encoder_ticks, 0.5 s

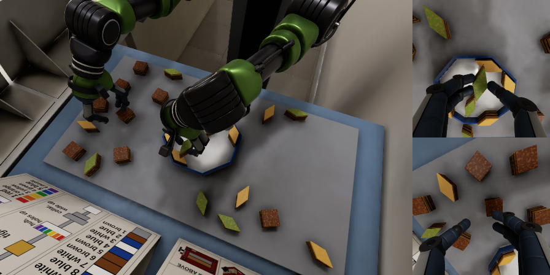R joints 1 9 100 -10 -71 -165, 584 -247 86, 0 1 -100, -96 28 0, 38, tips 0 -28 146, 12 27 147, -12 27 147. L joints -18 26 76 39 -91 107, 594 -18 90, 1 0 -100, -9 -100 0, 21, tips 0 19 145, 12 -19 146, -12 -19 146. Torso joints 735. Base. Camera 783 116 587, -41 -17 -90, -39 92 0
2059,2154,3186,1933,1244,176,38,0,-28,146,12,27,147,-12,27,147,1843,2347,2914,2489,1011,3270,21,0,19,145,12,-19,146,-12,-19,146,735,0,0,2048

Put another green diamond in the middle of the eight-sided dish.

2146,2244,3035,1935,1312,171,38,0,-28,146,12,27,147,-12,27,147,1835,2321,2946,2506,944,3200,18,0,17,144,12,-18,146,-12,-18,146,735,0,0,2048
